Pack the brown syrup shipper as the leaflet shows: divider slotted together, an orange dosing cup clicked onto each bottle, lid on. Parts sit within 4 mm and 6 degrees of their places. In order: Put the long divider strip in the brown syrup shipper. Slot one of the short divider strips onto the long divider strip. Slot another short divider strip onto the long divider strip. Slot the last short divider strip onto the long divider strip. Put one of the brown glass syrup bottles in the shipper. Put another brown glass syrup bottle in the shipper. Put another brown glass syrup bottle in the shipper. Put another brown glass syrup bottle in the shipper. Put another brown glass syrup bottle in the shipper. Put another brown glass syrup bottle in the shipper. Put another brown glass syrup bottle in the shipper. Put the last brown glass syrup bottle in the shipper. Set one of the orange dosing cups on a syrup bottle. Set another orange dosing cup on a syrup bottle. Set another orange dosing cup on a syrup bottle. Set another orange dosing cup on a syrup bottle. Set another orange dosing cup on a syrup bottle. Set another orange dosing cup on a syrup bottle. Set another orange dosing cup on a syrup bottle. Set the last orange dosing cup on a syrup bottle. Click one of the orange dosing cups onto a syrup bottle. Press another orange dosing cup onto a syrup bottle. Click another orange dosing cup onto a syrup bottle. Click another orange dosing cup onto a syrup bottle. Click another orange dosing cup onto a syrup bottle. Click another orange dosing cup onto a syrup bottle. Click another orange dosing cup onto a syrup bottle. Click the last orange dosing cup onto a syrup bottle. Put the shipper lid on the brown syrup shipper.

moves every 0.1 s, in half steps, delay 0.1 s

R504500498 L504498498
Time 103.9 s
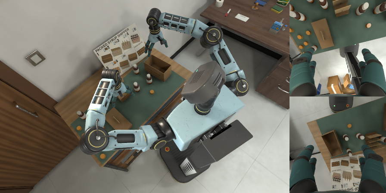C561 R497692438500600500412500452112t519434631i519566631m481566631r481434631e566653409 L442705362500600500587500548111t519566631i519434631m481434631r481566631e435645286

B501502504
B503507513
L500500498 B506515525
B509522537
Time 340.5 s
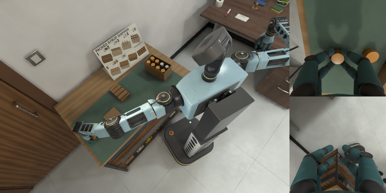C561 R686745466500600500514500401020t519482631i519518631m481518631r481482631e676679391 L373780325500600500565500576013t519514631i519485632m481486632r481515632e440691313

L500500500t500496498i500509496m500509496r500492496
Li500509497m500507496r500493497
Li500507497m500507497
L502496500i500506498
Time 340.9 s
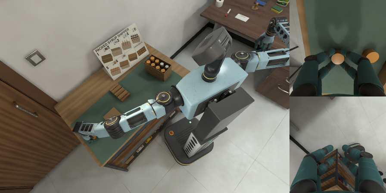C561 R686745466500600500514500401020t519482631i519518631m481518631r481482631e676679391 L373781326500600500565500576011t519514631i519486631m481487631r481514631e440691313

L509476507m500506498
L522452517
L548440538500500498500
L571438559i500507497m500507497r500493497
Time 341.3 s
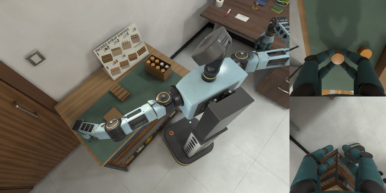C561 R686745466500600500514500401020t519482631i519518631m481518631r481482631e676679391 L375776328500600500565500576011t519514631i519486631m481487631r481514631e441689309

L588446575t500495498i500508497m500508497r500492497e541492441
Re500494502 L595454582500500500500i500509497m500509497r500491497e536496452
L597462584e528500465
L599466584
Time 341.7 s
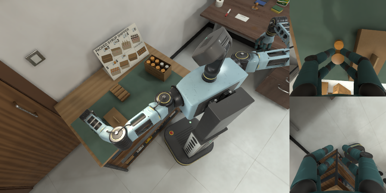C561 R686745466500600500514500401020t519482631i519518631m481518631r481482631e676679391 L390766340499600500565501576010t519513631i519486631m481487631r481513631e448688298

L601472585
L603474585
L602476587
L602476587e490502513
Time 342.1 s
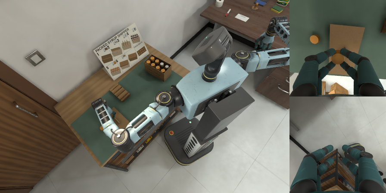C561 R686745466500600500514500401020t519482631i519518631m481518631r481482631e676678392 L411760358499600500565501576010t519513631i519486631m481487631r481513631e451686295

L602478587e481506522
L602480587e474506531
L603482585
L603482585
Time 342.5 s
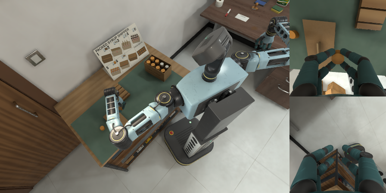C561 R686745466500600500514500401020t519482631i519518631m481518631r481482631e676678392 L427757371499600500565501576010t519513631i519486631m481487631r481513631e448687298

L602482587
L602482587
L602482587
L603484585
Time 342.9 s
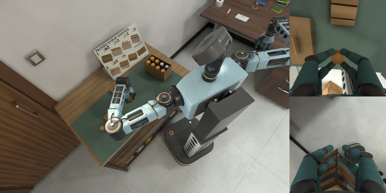C561 R686745466500600500514500401020t519482631i519518631m481518631r481482631e676678392 L447753389499600500565501576010t519513631i519486631m481487631r481513631e439687313

L603484585e462500612
L603484585e471494625
L601482585
L601484585
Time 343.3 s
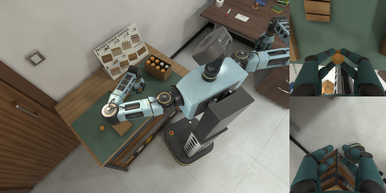C561 R686745466500600500514500401020t519482631i519518631m481518631r481482631e676678392 L464750402500600500565501576010t519513631i519486631m481487631r481513631e435687329

L601484585
L603484585
L603484585
L603486583e541494630
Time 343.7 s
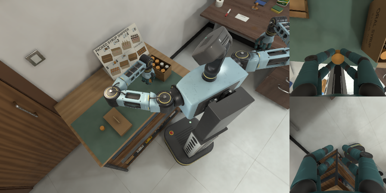C561 R686745467500600500515500401020t519482631i519518631m481518631r481482631e676678392 L482747418500600499565501576010t519513631i519486631m481487631r481513631e435686354

L601488583e554490623
L601488583
L601490585
L599490582
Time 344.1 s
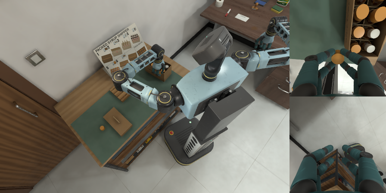C561 R686745467500600500514500401020t519482631i519518631m481518631r481482631e676678391 L500745433500600499565501576010t519513631i519486631m481487631r481513631e444685377

L590494573
L575498561
L553504545
L535508528
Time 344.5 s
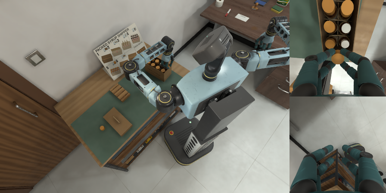C561 R687745467500600500514500401020t519482631i519518631m481518631r481482631e676678391 L516744446500600499565501576010t519513631i519486631m481487631r481513631e459685393

L517508512
Li501507498m501507498r501492497
Lt499497499i501506498m501505498r501494497
Li501506498m501506498
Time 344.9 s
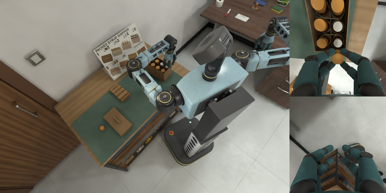C561 R686745466500600500514500401020t519482631i519518631m481518631r481482631e676678391 L520746449500600500565500576011t519513630i519486631m481487631r481513631e463686397

Li501506498r501494498
Lt500497499i501506498r501494498
hold
L497498496
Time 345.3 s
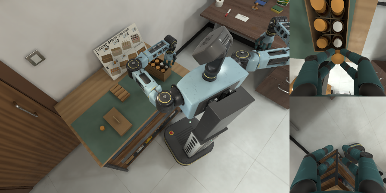C561 R686745466500600500514500401020t519482631i519518631m481518631r481482631e676678391 L520746449500600500565500576011t518514631i519486631m481487631r481514631e463686397

hold
hold
hold
L490504503498500496500
L480510512497500492500
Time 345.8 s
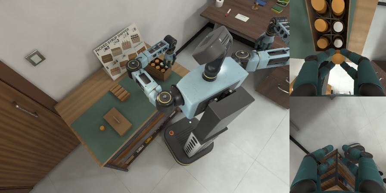C561 R686745466500600500514500401020t519482631i519518631m481518631r481482631e676678391 L519745449500600500565500576011t519514631i519486631m481487631r481514631e463686397

L472516517494500485500
L472518519494500483500
L476516515494500483500
L485514508495498487500
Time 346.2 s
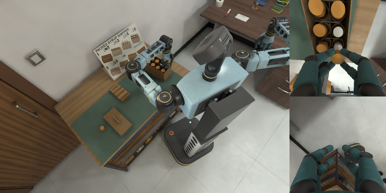C561 R686745467500600500514500401020t519482631i519518631m481518631r481482631e676678391 L516748452508600496565498576011t519514631i519486631m481487631r481514631e461689395

L492514503
L496512500
L498510498
L498510496
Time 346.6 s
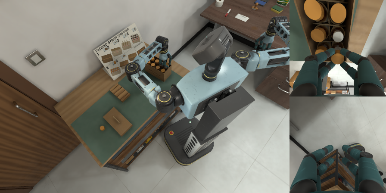C561 R686745466500600500514500401020t519482631i519518631m481518631r481482631e676678391 L514751453513599494564496576011t519514631i519486631m481487631r481514631e461691395

L498510496
L498512498
L500512498
L500510498
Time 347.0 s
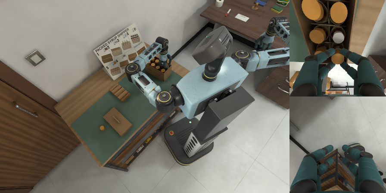C561 R686745466500600500514500401020t519482631i519518631m481518631r481482631e676678391 L514753453513599494564496576011t519514631i519486631m481487631r481514631e461692395

L500506496503502504500
L500504496507502511500
L501502494508500515500
L500500496508500517500
